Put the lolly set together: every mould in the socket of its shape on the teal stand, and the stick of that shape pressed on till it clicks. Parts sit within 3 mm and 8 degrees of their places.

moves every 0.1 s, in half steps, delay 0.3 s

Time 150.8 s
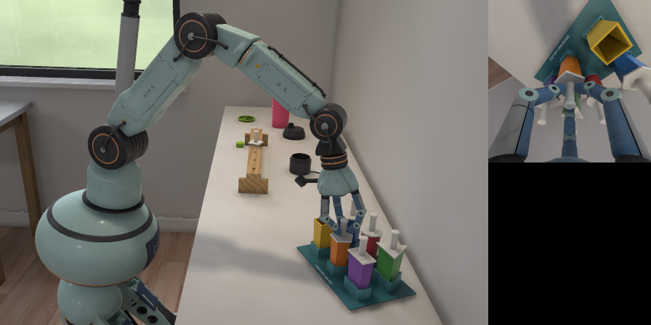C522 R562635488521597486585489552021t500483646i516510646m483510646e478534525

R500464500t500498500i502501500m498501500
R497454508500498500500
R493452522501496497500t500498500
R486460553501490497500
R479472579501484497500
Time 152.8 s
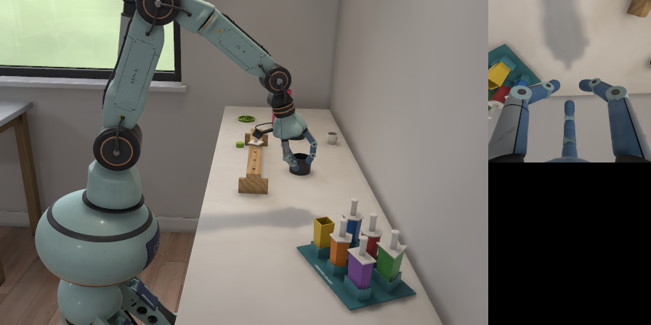C522 R542623561533594504546480586035t500474647i522513647m477513646e451517544

R473506602503478497500
R475504602503480497500
R474504604501480497500
R474506606501478497500
R474506604503478497500
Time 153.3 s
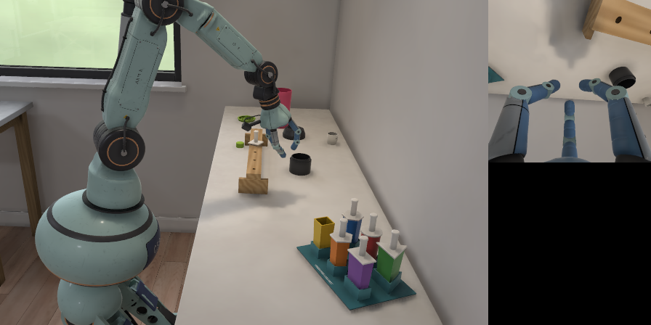C522 R535625589534593511528478594035t500474647i522513647m477513646e450518549

R474506604503480497500
R472506601500480496500
R473504602500478496500
R473504602501480497500
R473506602501480497500
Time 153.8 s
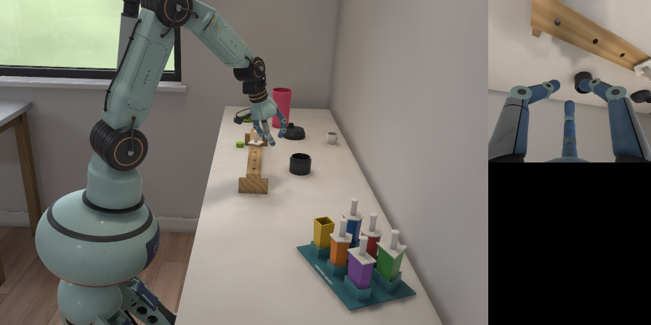C522 R527626618534592518509477597035t500474647i522513647m477513646e454520557

R475506602500480496500
R474506595502480495500
R477504586502482495500
R483502567501486497500
R487502550501490497500
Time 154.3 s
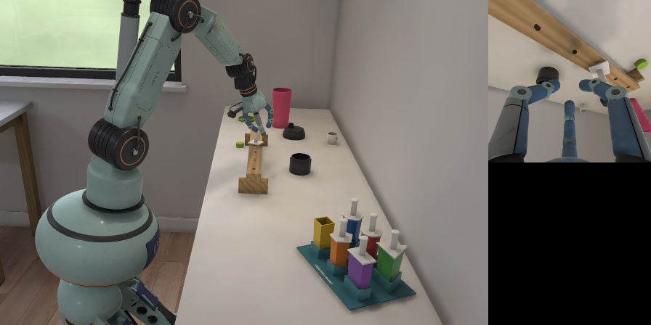C522 R520627647534591524489478597035t500474647i522513647m477513646e457525571

R493502526
hold
hold
hold
R502512499
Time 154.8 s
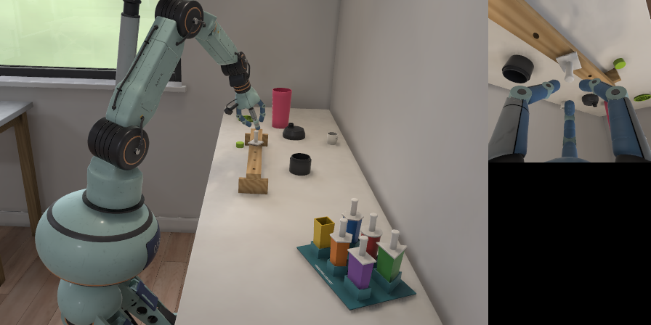C522 R515628663533590528478478595035t500474647i522513647m477513646e458529580

R502526499
R501542497
R501548497t500504500i497498500m504498500
R501542497t500505498i495497498m505497498
R500530500t500503500i497499500m503498500
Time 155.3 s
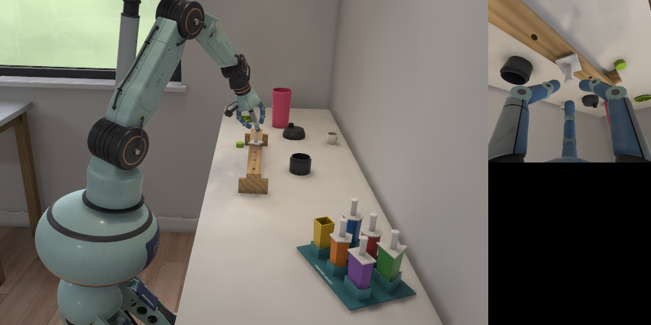C522 R515631663533590529478478595035t500474647i522513647m477513646e459530581

R500518500t500505499i494497498m506497498
Rt500498501i501501501m499501501
Rt500505498i493496497m506496497
Rt500503500i497498501m503499501
Rt500505501
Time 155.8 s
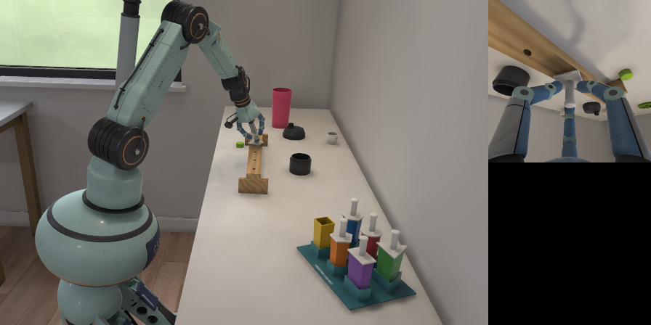C522 R516641663533590529478478595026t500479646i518511646m482510646e462533584

Rt500502500i498499500m502499500
Rt500502501i498499501m502499501
Rt500504501i497498501m503498501
Rt500503501
Rt500503499i496498498m504498498
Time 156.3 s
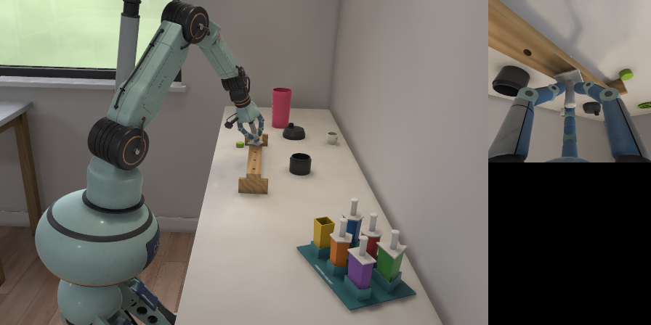C522 R516641663533590529478478595017t500484646i514508646m486509646e462533584

Rt500508495i489493493m511493493
Rt500512492i484491489m516491489
hold
Rt500513493i483490489m516491490
Rt500513493i483490489m516491490
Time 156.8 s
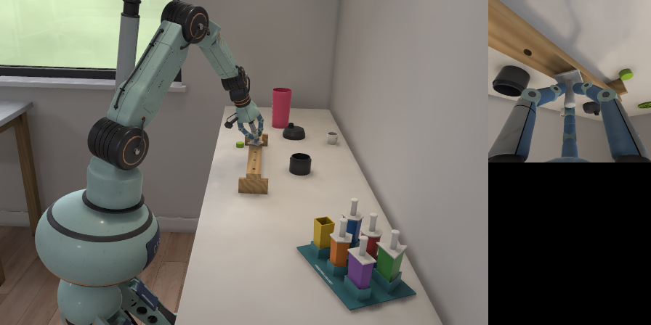C522 R516640663533590529478478595012t500486647i512507646m488507646e462533584

hold
R500496500
R499480498
R497460499
R497438497
R498428494
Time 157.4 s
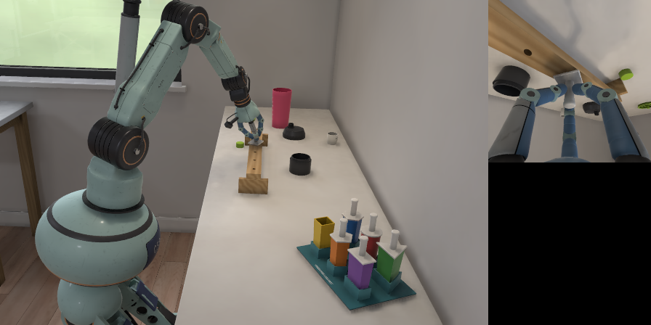C522 R516640663533590529478478595010t500487645i511507645m489506645e462533584

R499438487
R504456477498502501500
R512470453499506503500
R518478425499510503500
R523484408499512503500i483489488m516492490
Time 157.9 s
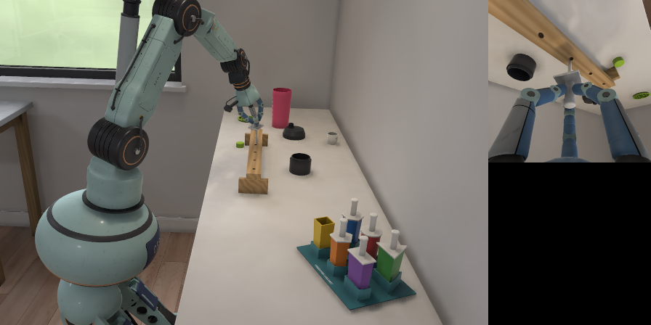C522 R515624661533590529478478595010t500487645i511507646m489506645e457527577

R527488398499512503500
R528492395499512503500
R526496396499514503500
R526498396497514503500
R526496396497514503500
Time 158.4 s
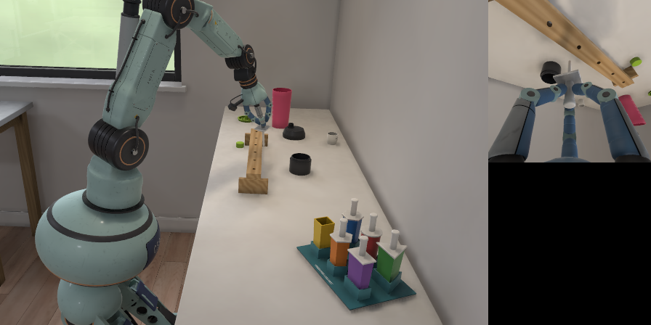C522 R521619638534591525487478597010t500487645i511506645m489506645e454521564

R527496398497514503500
R528498395497514503500
R526498396499514503500
R526496396498514501500
R528496395496514501500
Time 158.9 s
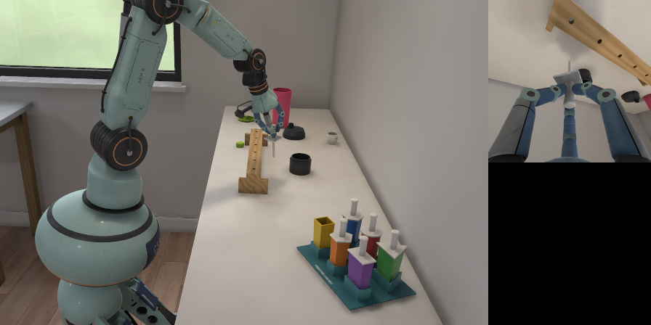C522 R529618608534592520501479598010t500487645i511506645m489506645e449517551

R528498395497514503500
R527498398497514503500
R526496396496514501500
R528496393496514501500
R528498395496514501500
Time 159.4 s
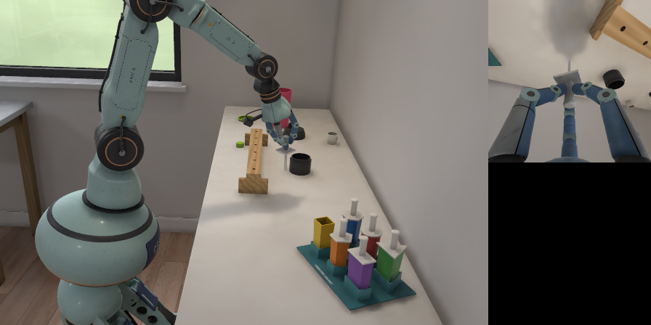C522 R536618580534593515514480597010t500487645i511506645m489506645e445516545

R528498393497514503500t500514492i483488488m515493491
R526496396497514503500
R526498396496514501500
R528498395496514501500
R528498395494514502500
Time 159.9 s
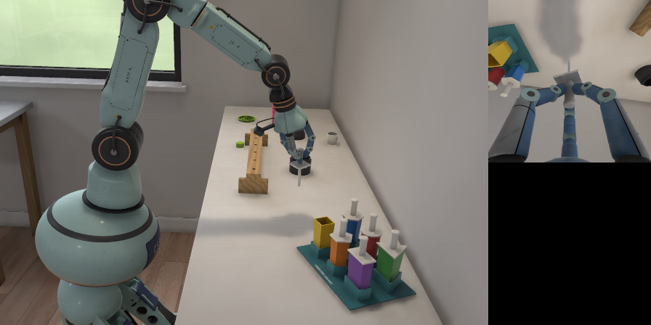C522 R543616550533594509527481595010t500487645i511506645m489506645e446516542

R528498395494514502500
R526498400497514503500
R524498407497512503500
R518500431496510501500
R514500452
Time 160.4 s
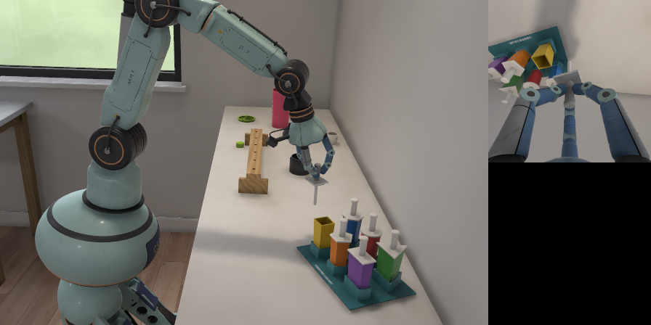C522 R551616521532595502539485591010t500487645i511506645m489506645e454519538

R506498476497504499500
hold
R500500500
hold
R500502500
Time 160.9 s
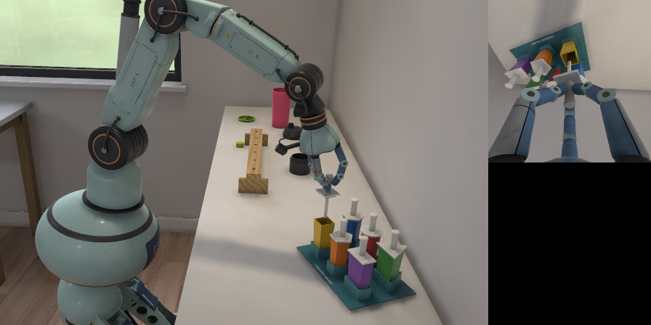C522 R555616507531595499545486588010t500487645i511506645m489506645e460522534

R500516500501500502500
R502532499503500503500
R504550499504500505500
R502564499504502505500
R502558499
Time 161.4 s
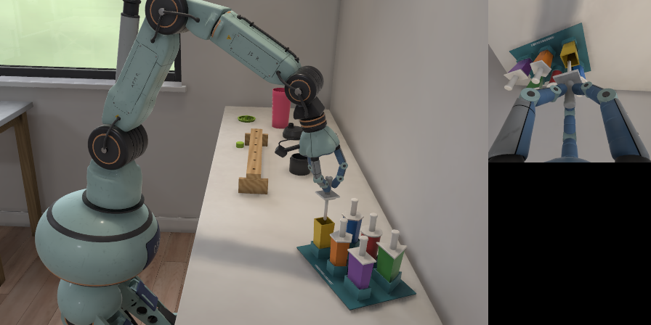C522 R555618507530595499545487588010t500487645i511506645m489506645e461522533

R500542500
R498528501
R498520501m514492492
R500518500
R500518500
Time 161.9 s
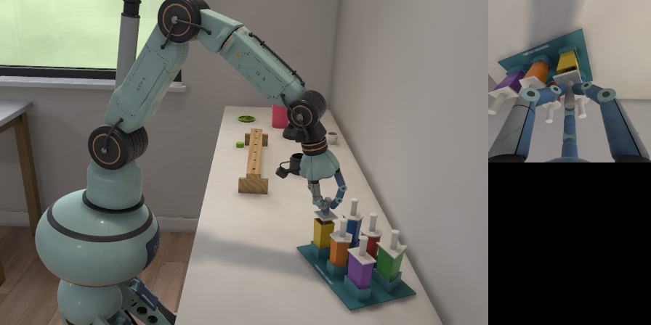C522 R555632507528596501546486587010t500487645i512506645m489506645e468526531

R500518500
R500520500
hold
Rt500513494i483490490m516490490
R500504500
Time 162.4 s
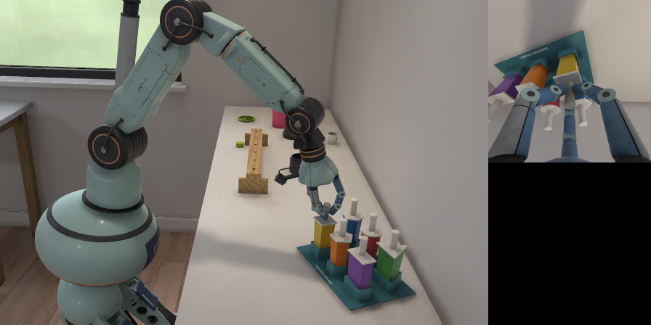C522 R555635507529596501546486588009t500487645i511507645m489506645e470527530

R500494500
R502486499
R502480499
R500486500
hold
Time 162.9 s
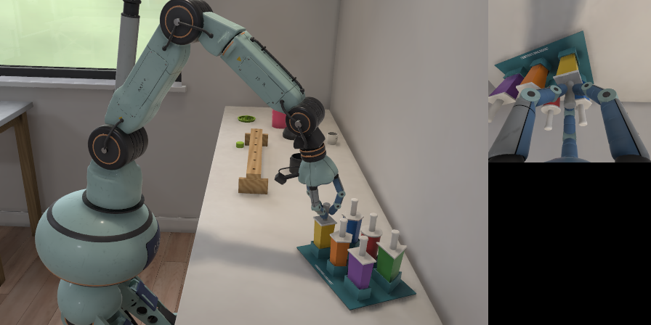C522 R555635507528596501546486587010t500487645i511507645m489506645e470527530

hold
R500508500
R500516500
R500516500
R500510500t500510495i486492492m513493493
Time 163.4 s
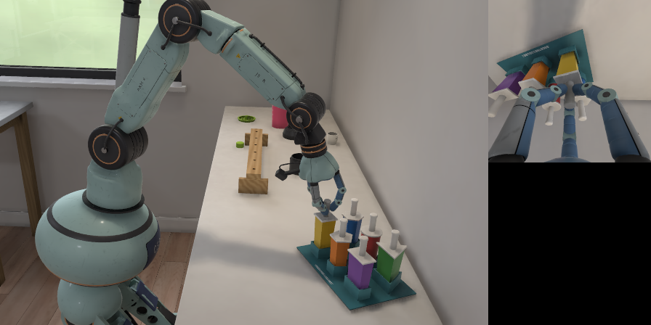C522 R555632507528596501546486587010t500487645i511507645m489506645e469526531

Rt500503499i495497498m504498498
Rt500499500i501500500m499500500
Rt500497500i503501500m497501500
Rt500495500i504502500m496502500
Rt500491500i508504500m492505500
Rt500492501i507504501m493504501
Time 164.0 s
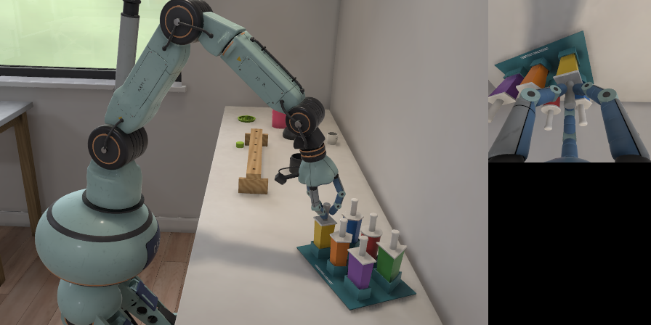C522 R555635507528596501546486588012t500486646i512508646m488507646e470527530

hold
R500498500
R500482500
R500464500t500494500i506503500m494504500
R496442501t500484500i514508500m486509500
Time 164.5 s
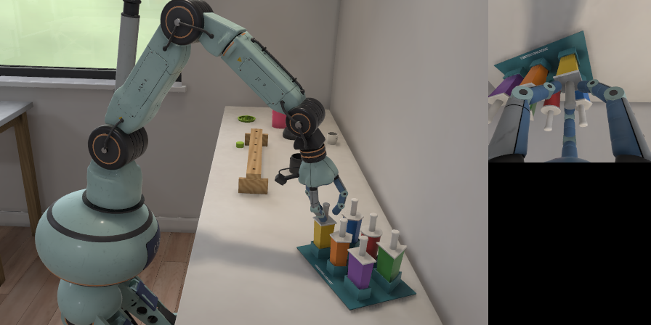C522 R555635507528596501546486587030t500477646i520512646m480511646e470527530

R489424504
R469418510
R451422512m496502500
R441430514
R444442515
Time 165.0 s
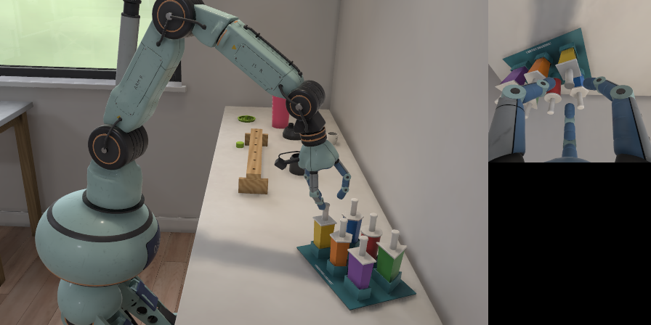C522 R554623507528596501546486587056t500463647i531518647m469518646e464523532

R456456513
R471470507
R486486503
R496496501
hold
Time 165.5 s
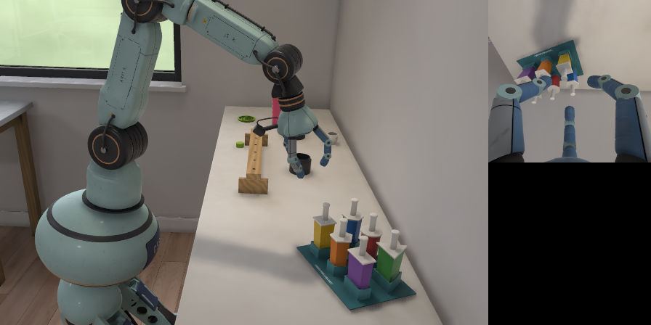C522 R540605511529596501546486587063t500460647i534520647m466520646e446516538

hold
hold
hold
hold
hold
